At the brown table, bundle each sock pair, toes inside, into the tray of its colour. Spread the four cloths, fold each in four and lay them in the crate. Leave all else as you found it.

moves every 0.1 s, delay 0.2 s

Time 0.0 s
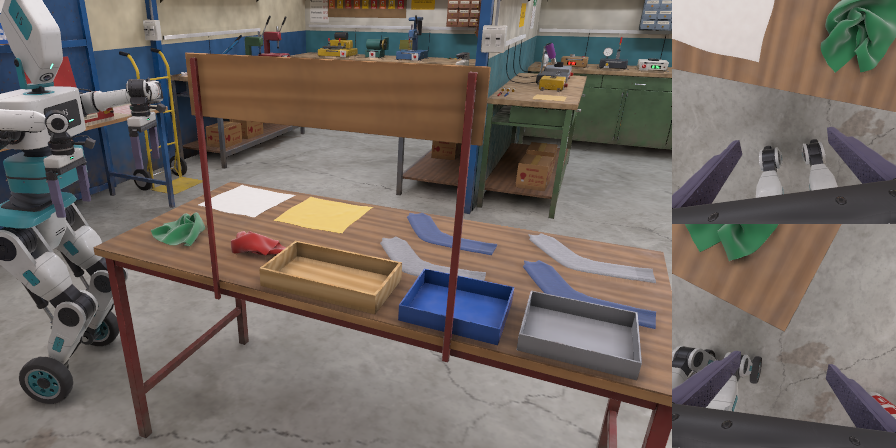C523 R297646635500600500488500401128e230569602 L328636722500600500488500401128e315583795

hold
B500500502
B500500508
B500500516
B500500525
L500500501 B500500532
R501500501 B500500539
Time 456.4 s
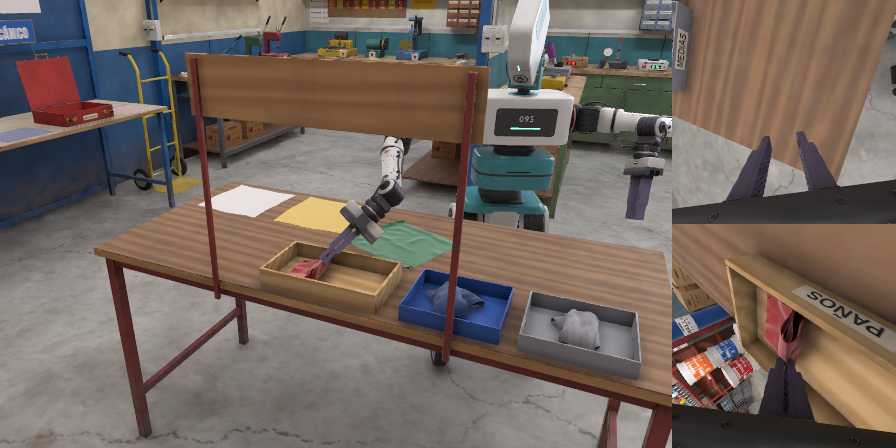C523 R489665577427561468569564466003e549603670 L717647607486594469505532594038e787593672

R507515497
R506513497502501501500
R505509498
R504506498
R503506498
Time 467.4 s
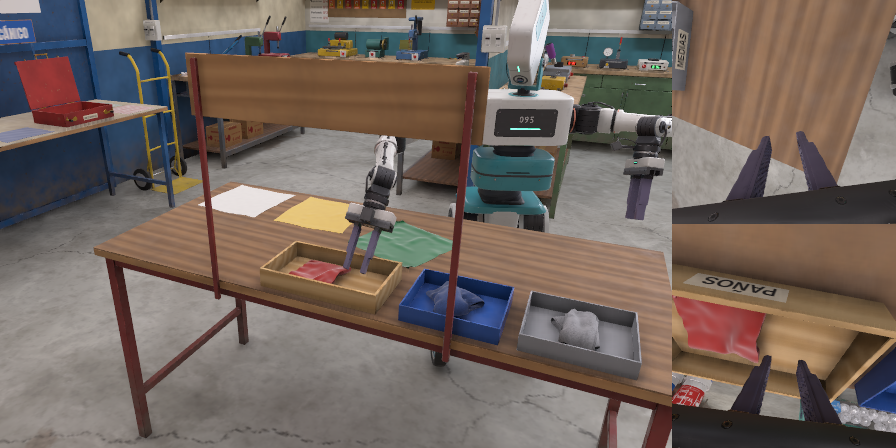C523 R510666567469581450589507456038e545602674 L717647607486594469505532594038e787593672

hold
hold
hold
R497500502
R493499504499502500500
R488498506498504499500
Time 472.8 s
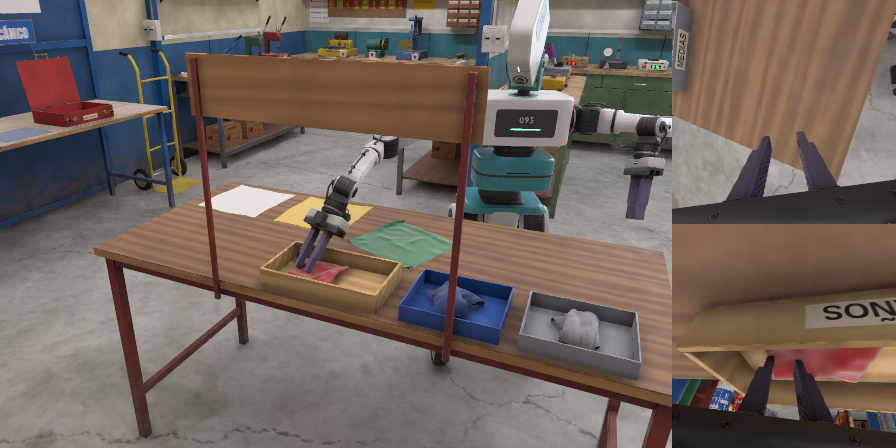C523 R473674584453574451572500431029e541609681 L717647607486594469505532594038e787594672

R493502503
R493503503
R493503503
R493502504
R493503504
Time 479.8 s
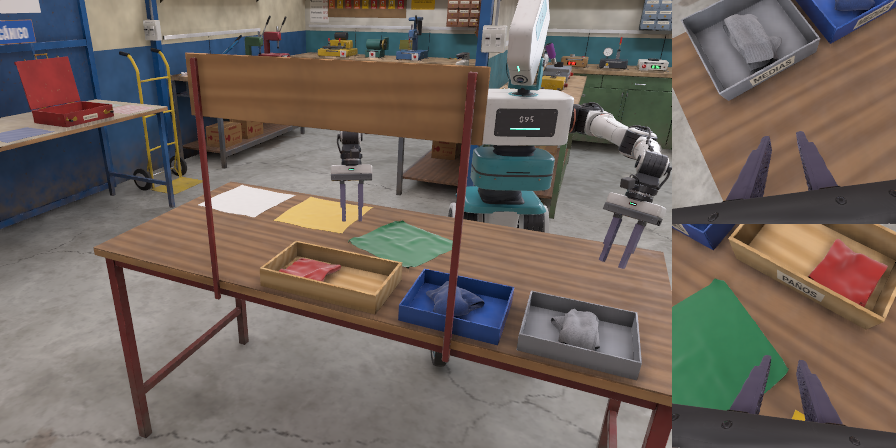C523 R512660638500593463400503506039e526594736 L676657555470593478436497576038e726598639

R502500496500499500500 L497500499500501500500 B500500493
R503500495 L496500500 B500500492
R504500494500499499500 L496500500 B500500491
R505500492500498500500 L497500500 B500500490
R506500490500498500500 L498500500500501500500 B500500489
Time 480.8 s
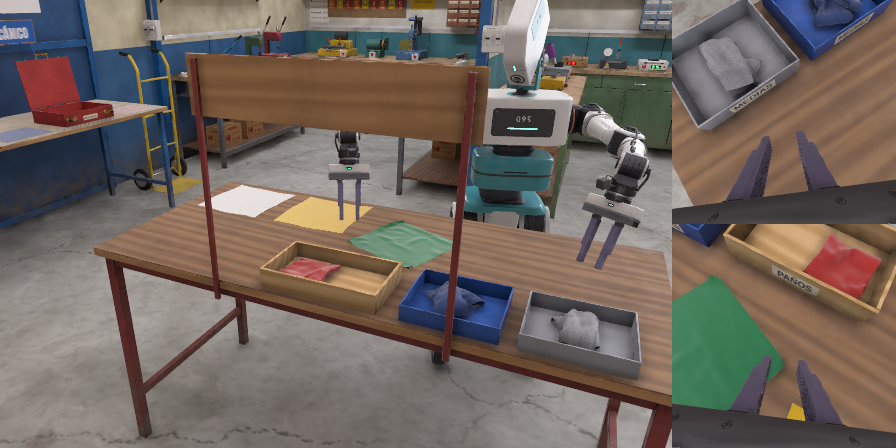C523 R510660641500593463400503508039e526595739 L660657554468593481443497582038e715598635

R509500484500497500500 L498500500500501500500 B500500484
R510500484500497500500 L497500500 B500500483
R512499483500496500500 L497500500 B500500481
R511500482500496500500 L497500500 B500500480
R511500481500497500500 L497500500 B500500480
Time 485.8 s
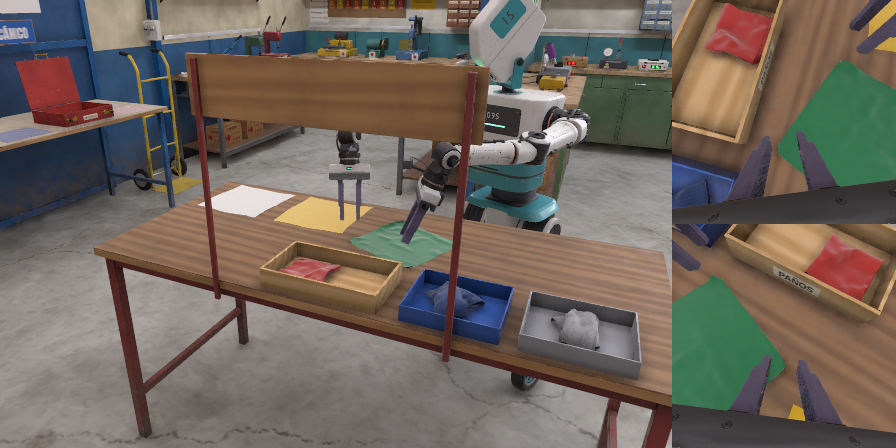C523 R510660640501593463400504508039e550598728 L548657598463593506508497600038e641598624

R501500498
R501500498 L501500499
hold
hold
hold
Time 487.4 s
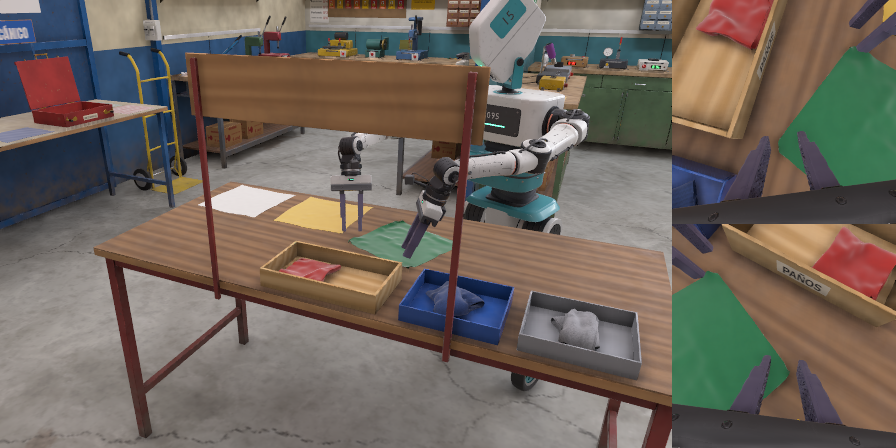C523 R512669637501593463400503506039e554603723 L549668596463593505506497600041e642604623

R500513500 L500513500
R500510500 L500510500
R500507500 L500507500
L500504500
R500501500 L500501500
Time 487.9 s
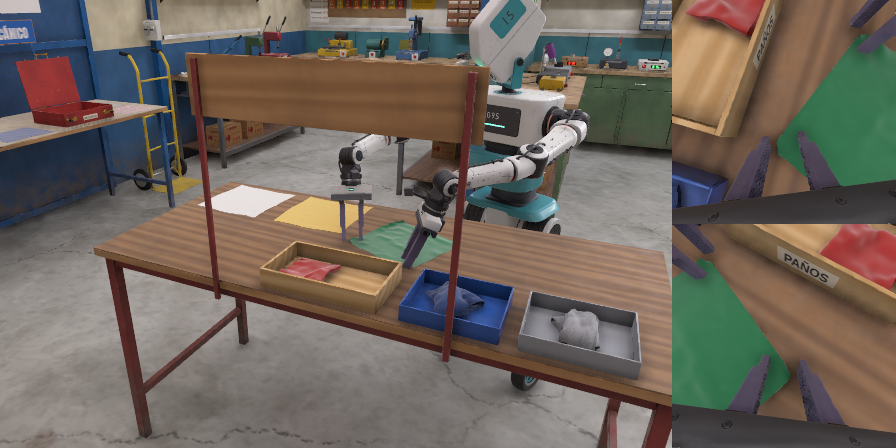C523 R512676636501593463400503505042e557606721 L549676596463593505505497600041e642608625

hold
hold
hold
R500501499 L499501500
R500502499 L499502500
R500503498 L499503500
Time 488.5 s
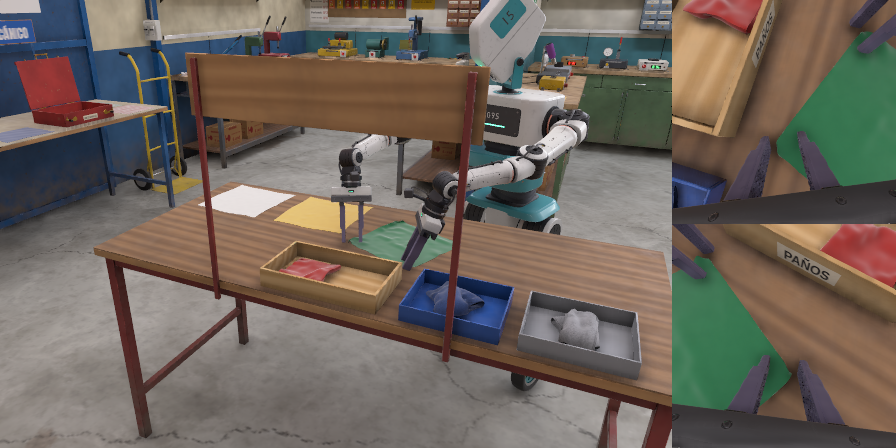C523 R512677636501593463400503505042e557606720 L549677596463593505505497600041e642608625

R500503499 L499503500
R500503498 L498503500
R500503499500500500492 L498503501500500500493
R502503499 L499503502
R503503499500500500485 L499503504500500501485
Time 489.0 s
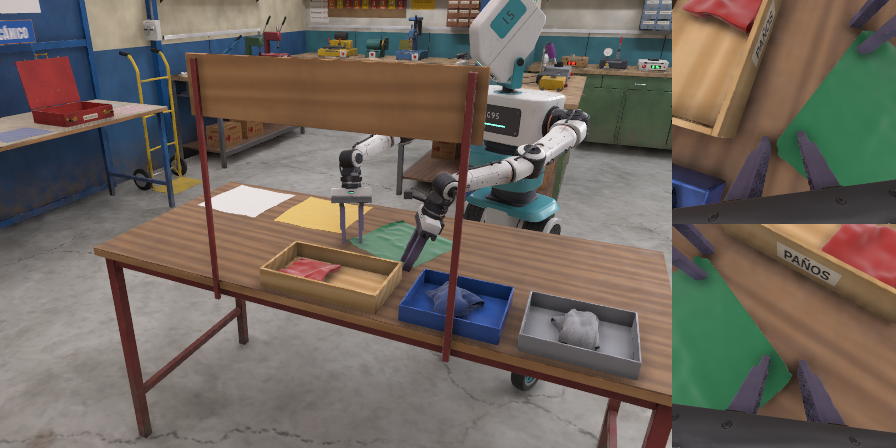C523 R512678636501593463400503505042e561606717 L549678596463593505505497600041e640608626

R505503500 L500502505
R504503501500500500490 L501503504501500500490
R505504500500500499490 L500503504501500499490
R503504500500500500494 L500504504500500499495
R505504500 L500504505
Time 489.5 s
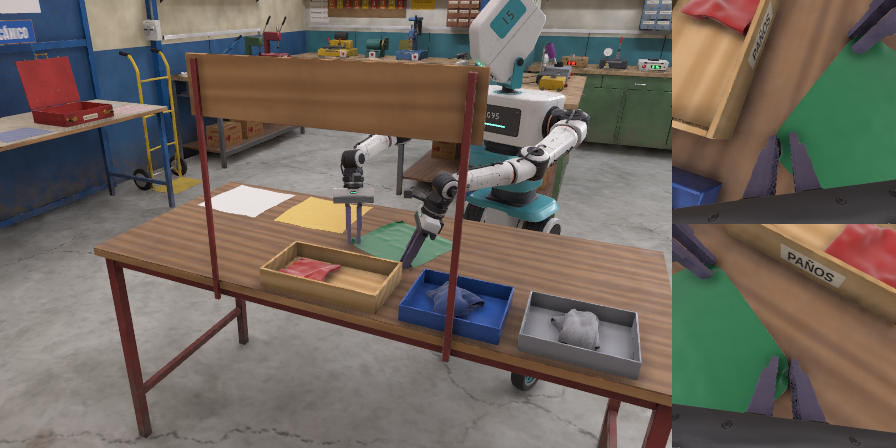C523 R514678635501593462400503505017e556607722 L548678598462592505505497600016e643609624

R505504501501500500495 L501504505500500500492
R505505501501500499495 L500504505501501500492
R504505501 L501505503500500499495
L501505503500500499500
hold
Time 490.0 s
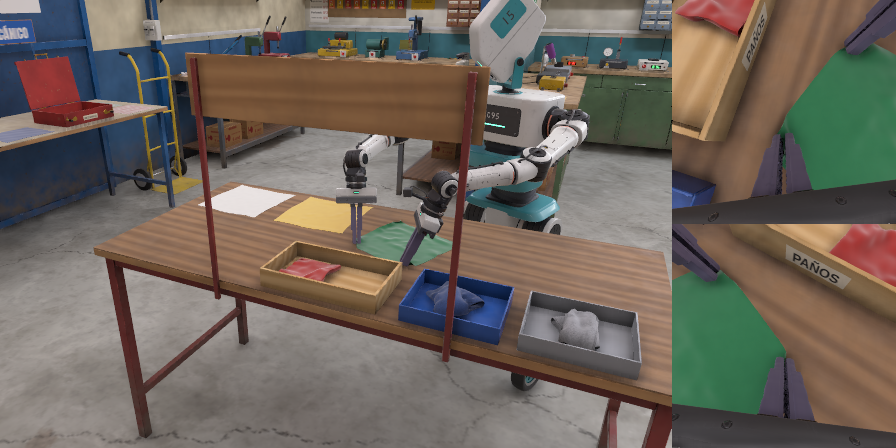C523 R516678635500593462400503505003e554608724 L548678600462592505505497600006e644610624

hold
R501506500
L501506500
R501505501
hold
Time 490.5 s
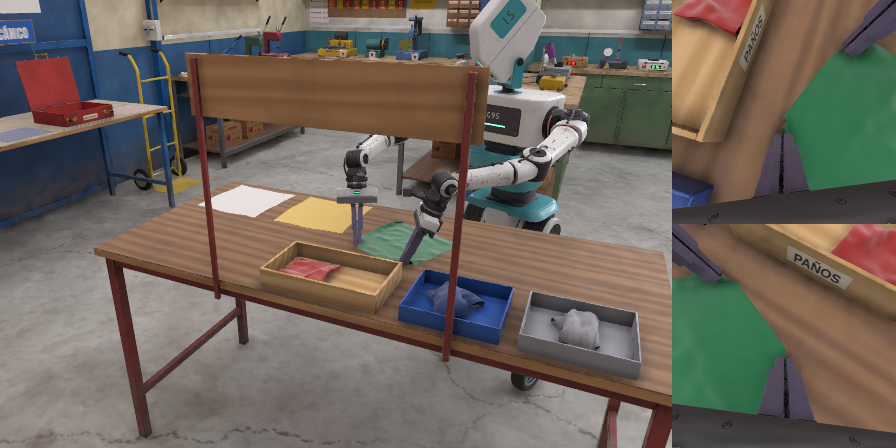C523 R516678635501593462400503506003e554608724 L548678601462592504505497600002e644610623

hold
R502500502500498500500 L502501501500501500500
R504495503499497501500 L503496503499503501500
R504486504498495502500 L504487505498506502500
R506479506497493503500 L506480506497507503500
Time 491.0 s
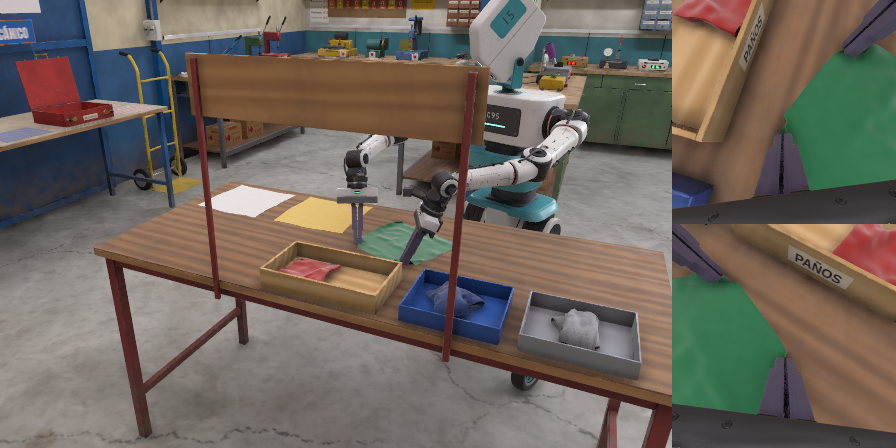C523 R517678635501592462400503504003e554608725 L548678601462592505506497600002e645610623

R508478508496491504500 L508478507497508504500
R509479509496490504500 L509479509496510505500
R510481509495489505500 L509481510496512505500
R511483509495488505500 L510483510496513505500
R511486510495487505500 L510486511495513505500
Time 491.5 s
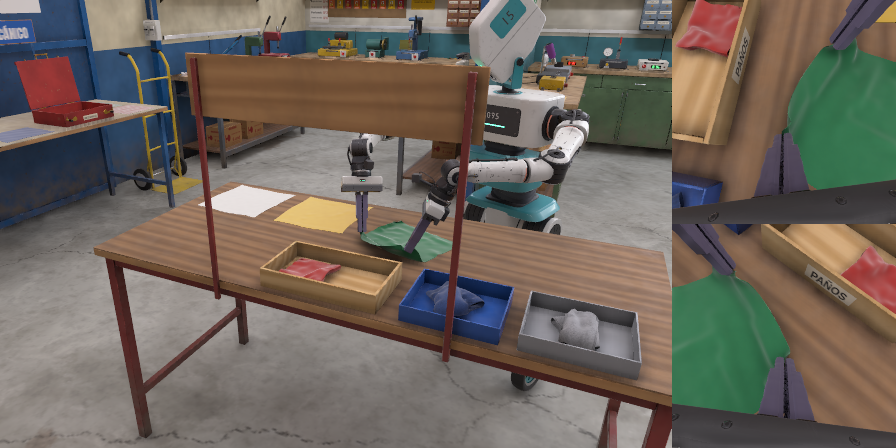C523 R520668639500590457401496490003e545607739 L552668605457590504520505598002e655609615

R512487511495487505500 L511488511495513506500
R512489511495487505500e493498525 L511489511495513506500
R512491511495487505500 L511491511495512506500e521498492
R511493511495487505500 L511493511495512505500
R511495511494487505500 L511494511495513505500
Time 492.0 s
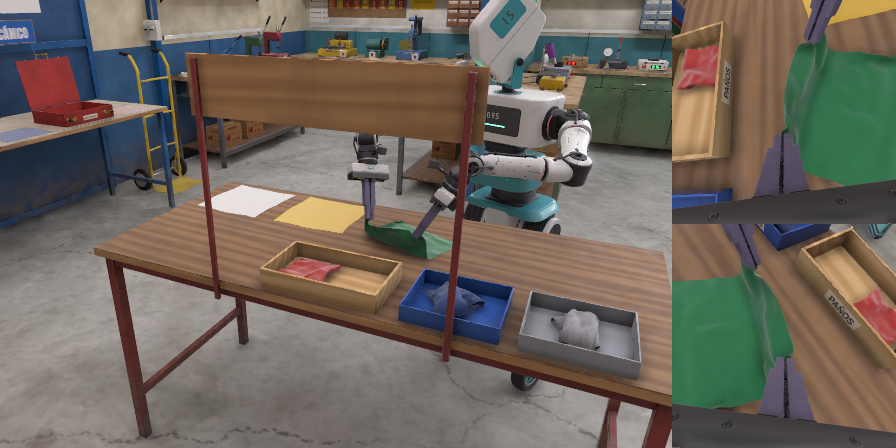C523 R527660644502585448407483468003e540606753 L558660610448585507542518589002e668609609

R511496510494488505500 L511497511496513506500
R511496510495488505500 L511497510496513506500
R512497511495487506500 L511497510495513506500
R511498511495487506500 L511497510495513506500
R510498511495488505500 L511498511495512505500
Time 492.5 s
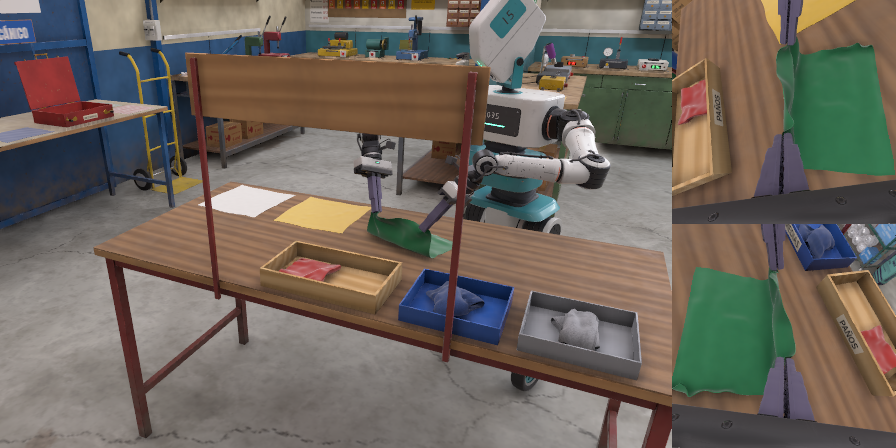C523 R533657650506580440419469450003e539608765 L564657616441580513559531575002e679610606

R511498511495488505500 L511498510495512505500
R511499511494487505500 L511500510495513506500
R511502511495487505500 L511501510495513506500
R510502511495487506500 L511502510495513506500
R510503511495487506500 L512503510495513506500
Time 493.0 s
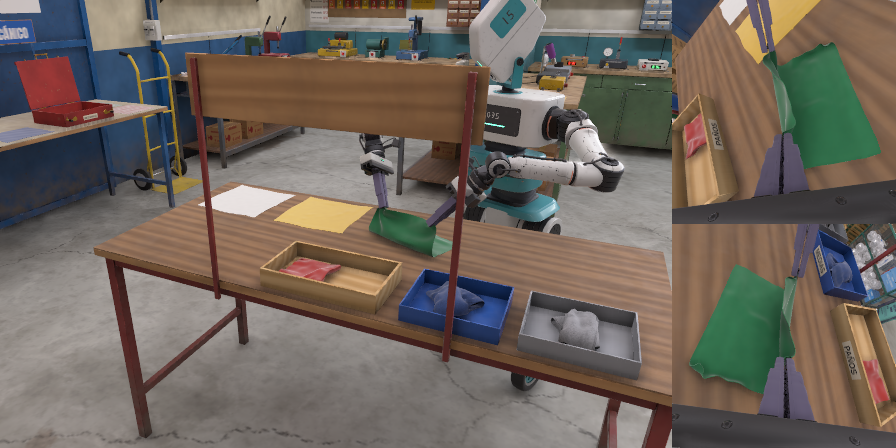C523 R539656656513575435438455436003e539610775 L571656622437575520570545555002e688612605

R511505511494488505500 L512505510494512506500
R511507511494488505500 L511506510495512505500
R509507510496489505500 L510507509496512505500
R508506508496490504500 L509506507496510504500
R506505507497492503500 L507505505497507503500
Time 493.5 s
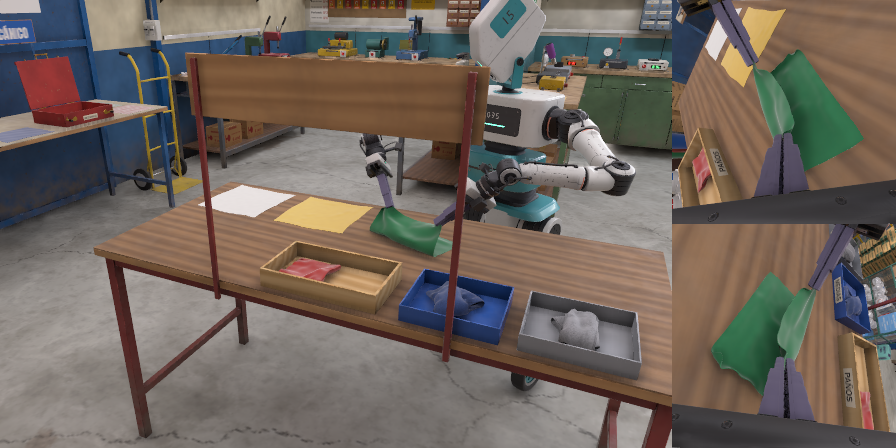C523 R545658663521570431460442429003e541613784 L577658628434570528575558532002e696614605

R504504505498495502500 L504504504498505502500
R502502502 L502502502499503501500
hold
hold
hold
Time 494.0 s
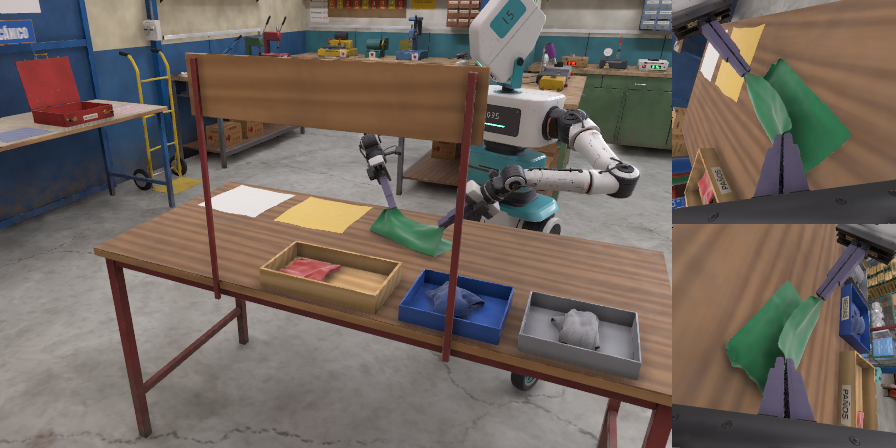C523 R548660666525568431472437428003e542615787 L580660630434568533575563520002e700616606

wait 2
R502501502499498501500 L503502502499502501500
R504503505498496502500 L506504504498504502500
R506506508497494503500 L509506505497506504500
R507509510496491504500e502501509 L511509507497508504500
R509512512496489504500 L512512508496510505500e511502502
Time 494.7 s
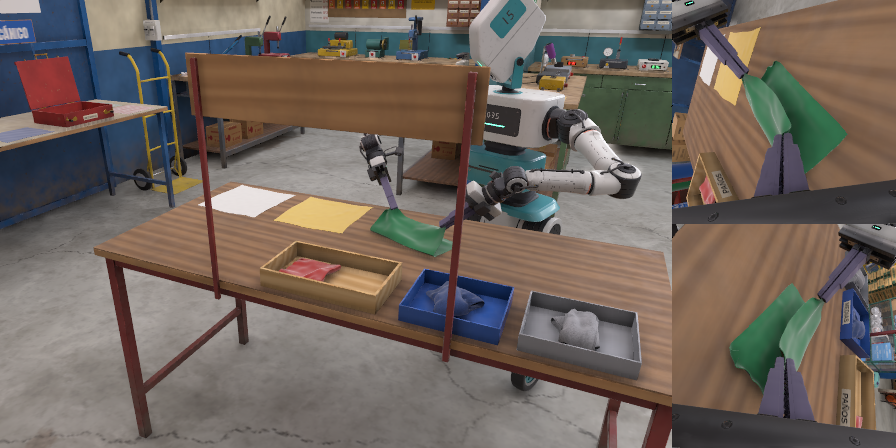C523 R549661667527567431476435428003e542615788 L582662631434567534574565515002e701617606

R510513512495489505500 L512513509495511506500
R510515512496492504500 L512515509496509504500
R509516510498494502500 L511516508498506502500
R508514508499497501500 L508516507499503501500
R506513506 L506515506
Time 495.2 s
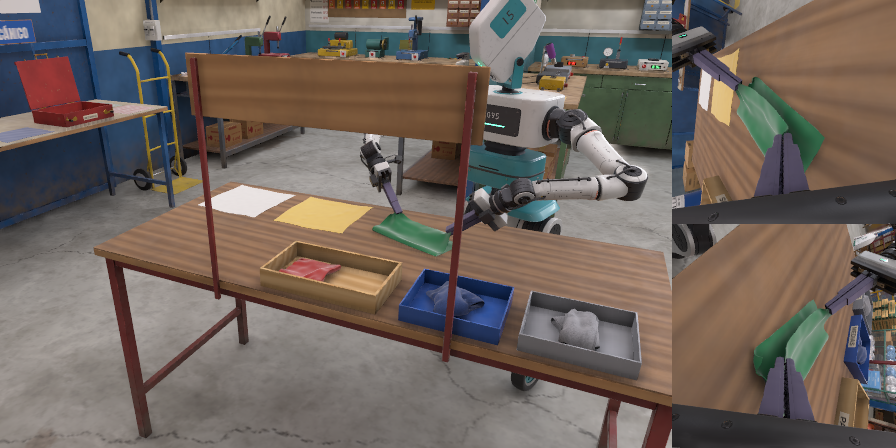C523 R554668673534564431494428431003e544617793 L589669636435564541569572498002e707619607

R504511505 L505512504
R503508503 L503508503
hold
R501501500 L500501501
hold
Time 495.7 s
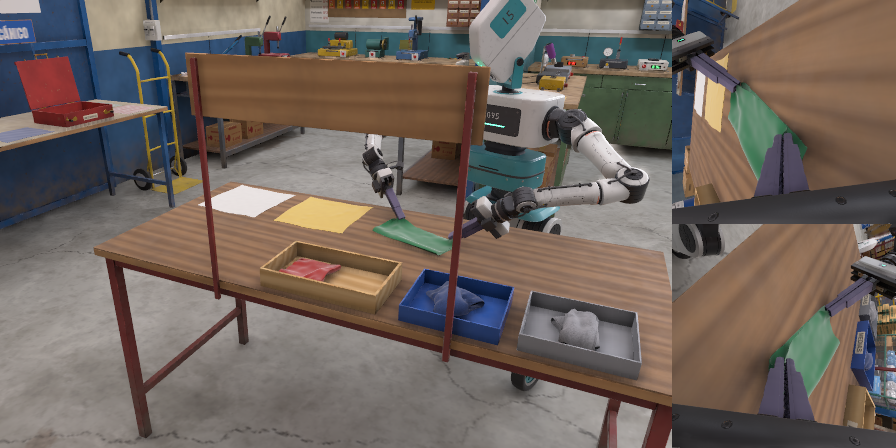C523 R557674676534564431496428431003e546619796 L591675638435564541569572496002e709621609

hold
R500500501 L501500499
R499500501500500500514 L501500498500500500515
R499499500 L500499499
R499498498500500500517 L498498500500500500517
R499497497 L497497500
R500497497500500500509 L498499500500500500503
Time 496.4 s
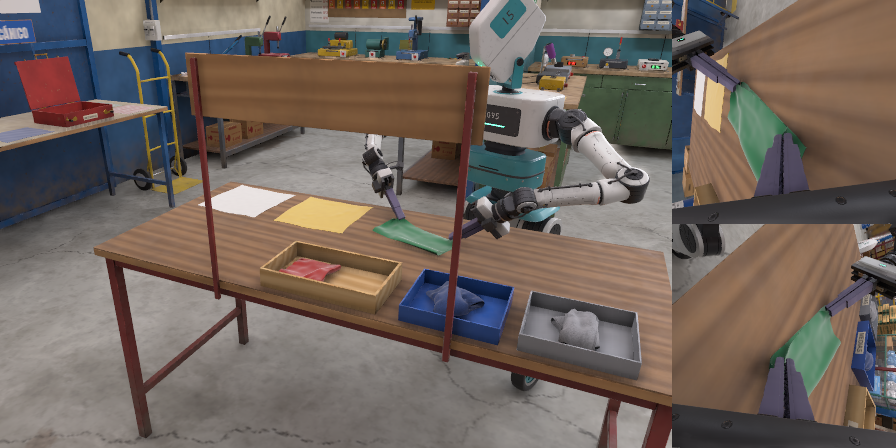C523 R557674676534564431496428431003e546619796 L592675638435564541569572497006e710621609

R500497498 L497497500
R500497499 L498497500
R499497504 L503498500
R500498512 L510498501
R501498519 L516497502
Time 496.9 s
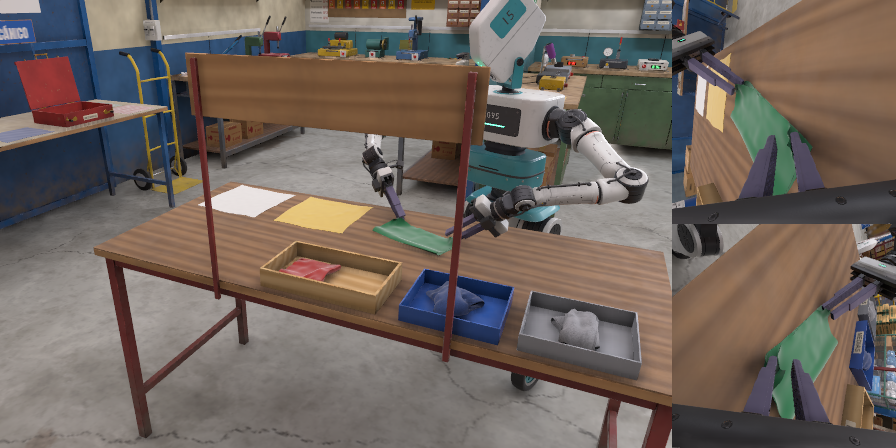C523 R557673675534564431496428431022e546619795 L590674638435564541569573497022e709621608

R501496523 L520496500
R501494520500500502500 L523495497500499499500
R501492513501500504505 L523493494500497498504
R503490506502501508500 L522489489500492495500
R505487501502502513509 L520485485499489492506
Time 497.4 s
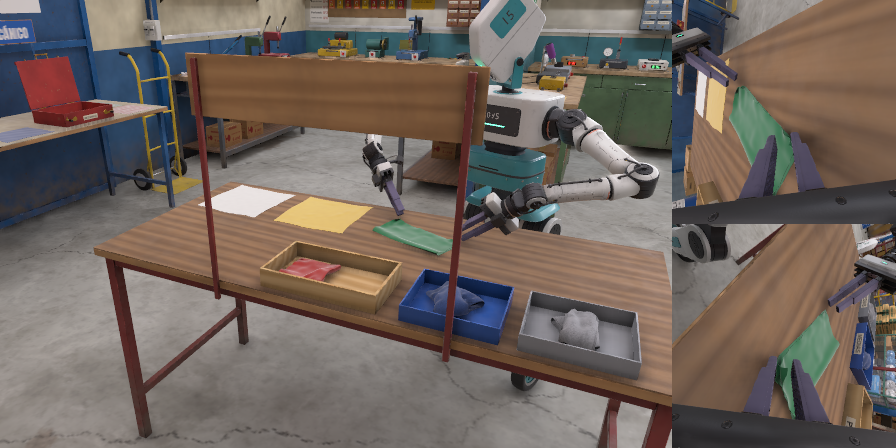C523 R557670684533564431497427431022e548615804 L599672637435564541569572497022e717617609

R507485497502502515500 L518483482499487492500
R509485495502501515503 L516482482500487492503
R510488494503500515500 L513484484500487492500
R509493494504500514500 L510486485499488492500
R508497493504498514500 L508488487499489492500
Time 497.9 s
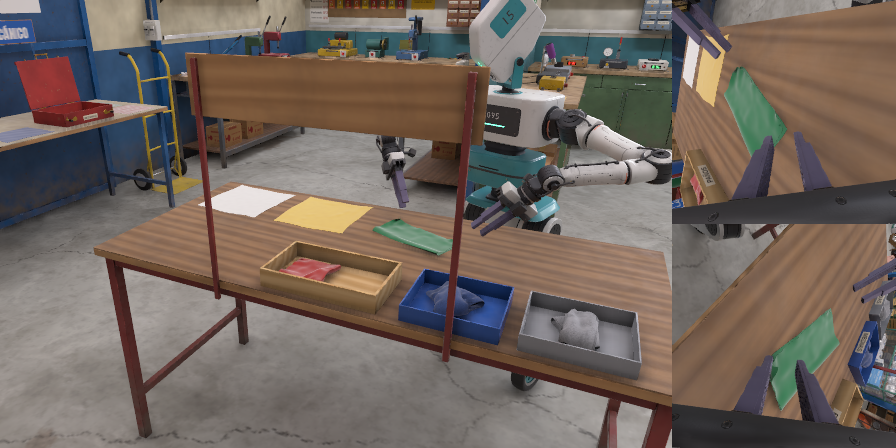C523 R560663685516572433512431428034e547610805 L610663629436573526577563511031e728607611

R508499492506496514504 L507489488499489493500
R507500490507495513500e489501467 L506489488500489494500
R507500488507495513500 L506489488500489494503
R506500486507496513500 L505490489499490494500
R506500484507496513504 L505490489499490494504
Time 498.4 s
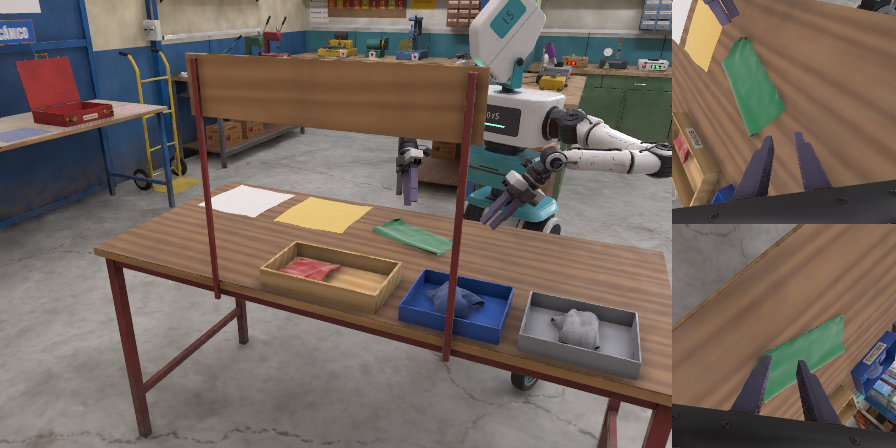C523 R565661681498581441532445423038e542612792 L615656622443581512580552529031e728604611

R505500482507495514500 L504491489500489494500
R504499480507495514500 L504492489500489493506e489495494
R504499479507495513500 L503492489499490493500e488497494
R504499477507495513504 L503492489499490494500e486500495
R504500475507495513500 L503494490500489494500e485500495
